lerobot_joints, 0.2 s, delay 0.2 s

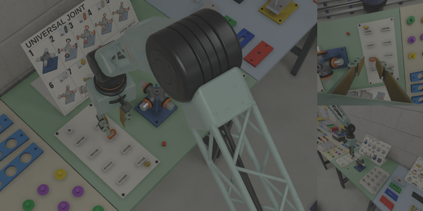R joints 13 49 97 0 35 5, 832 -187 91, 0 0 -100, 31 95 0, 48. Torso joints 166. Base. Camera 293 255 1359, 33 -40 -86, -74 -68 3
{"j1.pos": 13.0, "j2.pos": 48.6, "j3.pos": 96.5, "j4.pos": -0.2, "j5.pos": 34.7, "j6.pos": 5.0, "grip.pos": 27, "t1.pos": 165.5, "forward.pos": 0.0, "left.pos": 0.0, "turn_left.pos": 0.0}

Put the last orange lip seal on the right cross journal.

{"j1.pos": 12.5, "j2.pos": 49.2, "j3.pos": 98.2, "j4.pos": 0.4, "j5.pos": 32.7, "j6.pos": -12.4, "grip.pos": 27, "t1.pos": 165.5, "forward.pos": 0.0, "left.pos": 0.2, "turn_left.pos": 0.0}
